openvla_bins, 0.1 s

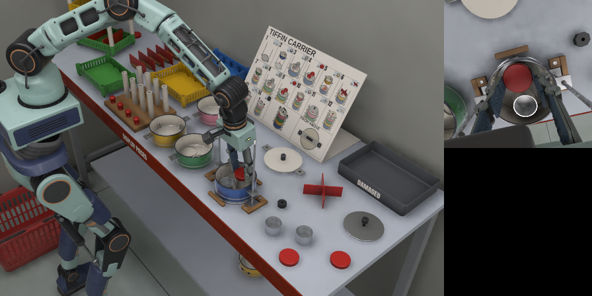R 57 63 1426, 12 71 69, 62 49 -61, 49. Base. Camera 1011, 0 -78 -63

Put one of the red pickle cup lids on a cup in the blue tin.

128 130 129 128 128 128 74 128 128 128
